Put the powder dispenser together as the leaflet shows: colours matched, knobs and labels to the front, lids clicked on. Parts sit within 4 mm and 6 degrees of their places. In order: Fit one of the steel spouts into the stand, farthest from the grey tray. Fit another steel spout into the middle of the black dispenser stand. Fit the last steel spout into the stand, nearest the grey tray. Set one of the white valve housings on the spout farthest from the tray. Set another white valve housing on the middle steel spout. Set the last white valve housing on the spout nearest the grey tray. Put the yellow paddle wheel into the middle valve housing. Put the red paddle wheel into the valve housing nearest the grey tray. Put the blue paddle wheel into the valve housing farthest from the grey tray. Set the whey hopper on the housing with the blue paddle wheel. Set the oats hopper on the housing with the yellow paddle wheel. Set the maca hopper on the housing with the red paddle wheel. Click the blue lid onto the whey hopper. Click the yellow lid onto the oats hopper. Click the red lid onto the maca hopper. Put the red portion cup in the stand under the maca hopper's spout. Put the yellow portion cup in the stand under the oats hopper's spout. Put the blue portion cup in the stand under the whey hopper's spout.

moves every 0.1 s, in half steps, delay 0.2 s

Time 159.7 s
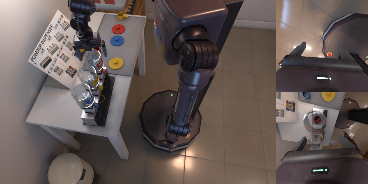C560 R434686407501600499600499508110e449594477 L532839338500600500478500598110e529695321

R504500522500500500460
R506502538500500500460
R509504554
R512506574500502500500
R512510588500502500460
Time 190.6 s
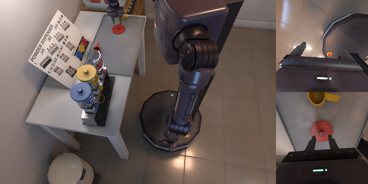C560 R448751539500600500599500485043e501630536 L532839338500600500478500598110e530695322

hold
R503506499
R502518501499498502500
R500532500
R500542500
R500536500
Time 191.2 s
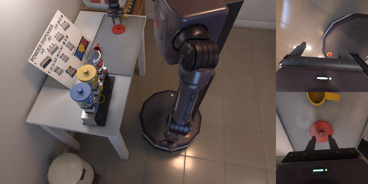C560 R448755540500600500599500485043e498630535 L532839338500600500478500598110e530695322

R501522498
R504508498
hold
R503498499
R501498498500500500460
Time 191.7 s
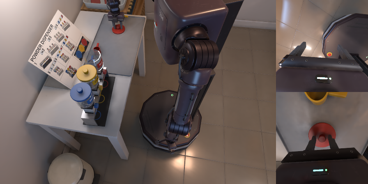C560 R448762540500600500599500486043e493632533 L532839338500600500478500598110e530695322

R501498498500500500460
R501498498502500501460
R501498498502500501461
hold
hold
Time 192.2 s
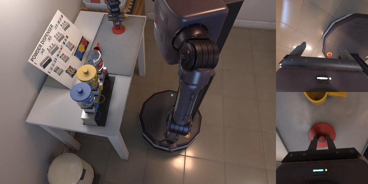C560 R448762540500600500599500486025e493632533 L532839338500600500478500598110e530695322

R503496499
R503488499
R501478498
R500462493
R500446483
R498432467e539484510 Le500500500
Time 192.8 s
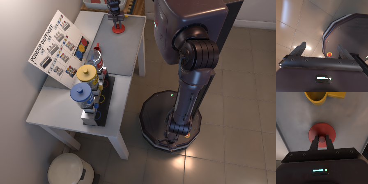C560 R448759539500600500599500486025e497630535 L532839338500600500478500598110e530695322

R495422451
R494422438
R489426427
R490430423498498499500
R489434417
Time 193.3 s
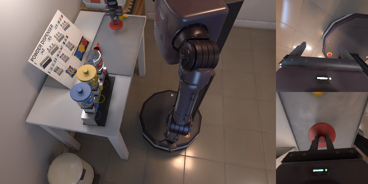C560 R446739527499600500599501486025e507627537 L532839338500600500478500598110e530695322

R490436416
R488438414
R488440414
R488440414
R490442413
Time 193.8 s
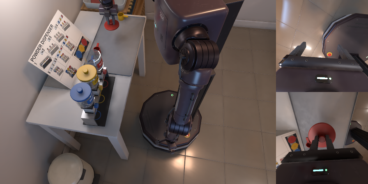C560 R442721504499600500599501486025e503627536 L532839338500600500478500598110e530695322

R488448414
R493464439
R497482469e476496493
R500488486e488496497
R501488488e486484495 Le499500502
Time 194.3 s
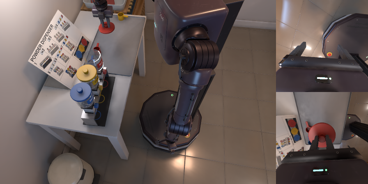C560 R439708484500600500599500486025e491627533 L532839338500600500478500598110e530695323

R500490486e486484493
R498486482e484484491
R499486480e486484493
R500488483
R500488483
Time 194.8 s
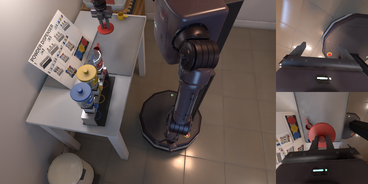C560 R438706481500600500599500486025e488624532 L532839338500600500478500598110e530695322

R501488484
R500488483
R496476461
R491460428500498500500
R489452407e427438447
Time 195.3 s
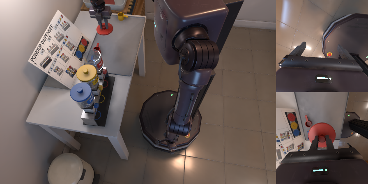C560 R438703476500600500599500486025e483621529 L532839338500600500478500598110e530695322

R486452403e431426438
R487452406e440432432
R490456406e446434427
R489458407e452442421
R488462404e458444416
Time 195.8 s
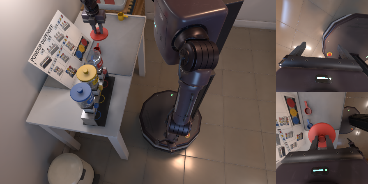C560 R434690450500600500599500487025e465603512 L532839338500600500478500598110e530695322

R488468404e465450413
R487474406e468464415
R488488419
R491506438
R496516463499498502500
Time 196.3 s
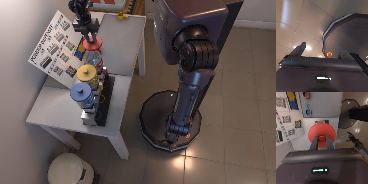C560 R429682424500600500599500487025e455591489 L532839338500600500478500598110e530695322

R499518487
R501512498
hold
hold
hold
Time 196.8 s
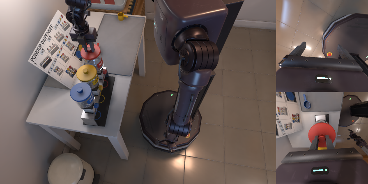C560 R428686417499600500599500488025e452593484 L532839338500600500478500598110e530695322

hold
hold
R502500504
R501500506
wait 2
R502504501
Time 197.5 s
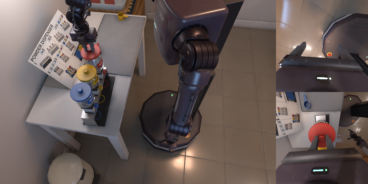C560 R428686417499600500599501488025e452593484 L532839338500600500478500598110e530695322

R500512500500502500500
R500518500501502498500
R500522500
R500522500
R502518501
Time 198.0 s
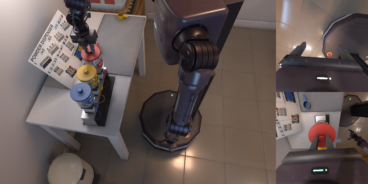C560 R428690417500600500599500487025e451595483 L532839338500600500478500598110e530695322

R503514502
R503512502
R502512501
R502512501
R502516501
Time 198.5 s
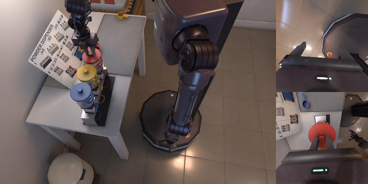C560 R428693417500600500599500487025e450597483 L532839338500600500478500598110e530695322

R502520501
hold
hold
R503506502e501496496
R503496502
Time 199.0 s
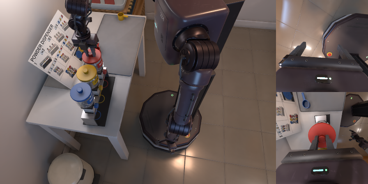C560 R427694417500600500599500487025e449598482 L532839338500600500478500598110e530695322

R503494502
hold
hold
hold
hold
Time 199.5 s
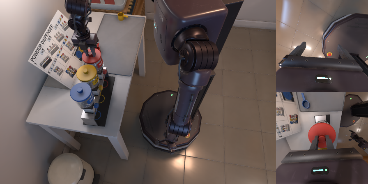C560 R428694417500600500599500487025e450596482 L532839338500600500478500598110e530695322

R502496501
hold
hold
hold
R502498501500500500518
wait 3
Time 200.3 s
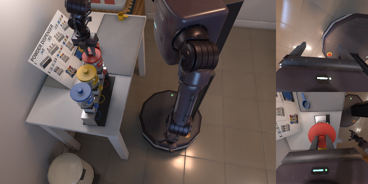C560 R428693417500600500599500487025e450596482 L532839338500600500478500598110e530695322

hold
hold
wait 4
R503502502
hold
R502500501
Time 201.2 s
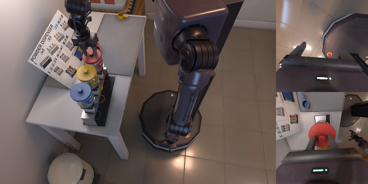C560 R428693417500600500599500487043e450596482 L532839338500600500478500598110e530695322

hold
hold
R502478504500498500500
R502460511502492501500
R500462524504480501500
R498474538507470500500
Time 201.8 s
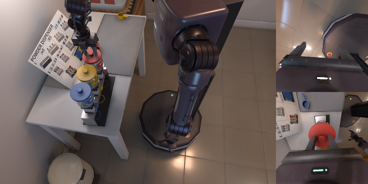C560 R427691418500600501599500489043e451594483 L532839338500600500478500598110e530695322

R495484545508466498500
R493492549507464500489
R493498549509464501500e514486515
R495502550508464503500e514486512
R496504548508464503500
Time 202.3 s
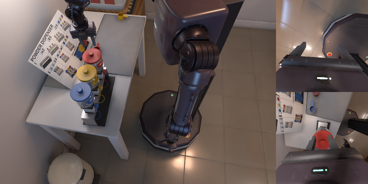C560 R426686429499600507598500519043e455590488 L532839338500600500478500598110e530695322

R494506547508464503500
R493508549508464503500
R493510546507464505500
R493512546507464505500
R493512546508464506500
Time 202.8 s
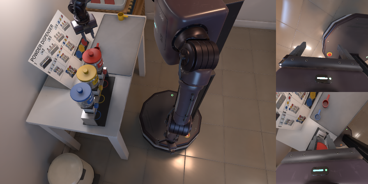C560 R424688442493599513586499552032e459589495 L532839338500600500478500598110e530695322

R494514544507464507500
R493516542505464506500
R494518540505464506500e513528541
R494520540504466508500e515544552
R494522540503464507500e521556558
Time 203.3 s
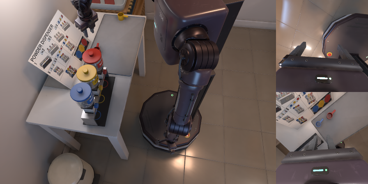C560 R421692454482597515562500578032e463593505 L532839338500600500478500598110e530695322

R493524539504464508500e524560557
R494524537504464508500e529564554
R495524535503464507500e537566552
R495526533502464508500e545566551
R495526533500464510500e553564546
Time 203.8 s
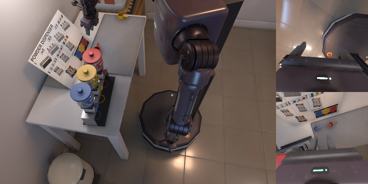C560 R419699465471595510532500595032e472610521 L532839338500600500478500598110e530695322

R495528533500464510500e560558544
R496528531502464508500e562552537
R496528531502464508500
R495530528499464509500
R496530527499462509500
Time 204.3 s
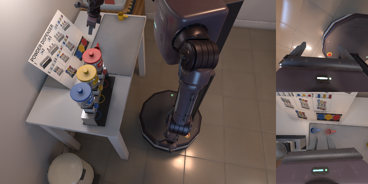C560 R417707474463593499497500600032e489625532 L532839338500600500478500598110e530695322

R497530525499462509500
R497530525497464508500
R497532525497464508500
R497532525496464509500
R499532523494464508500
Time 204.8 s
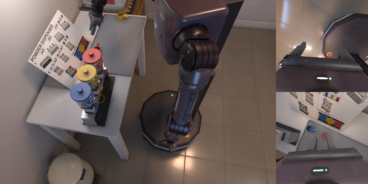C560 R415716482459590484463500593032e502631536 L532839338500600500478500598110e530695322

R499532523495464507500
R500532524495464507500
R501532523495462507500
R500532522495464507500
R502532521494464505500
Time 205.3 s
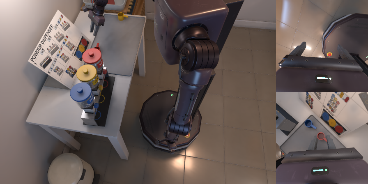C560 R414726489462586465433500574032e503631536 L532839338500600500478500598110e530695322

R502532521492464504500
R501534523492464504500
R501534523494464505500
R504534522495464504500e449514479
R502534521493466503500e447524478 Le497500501
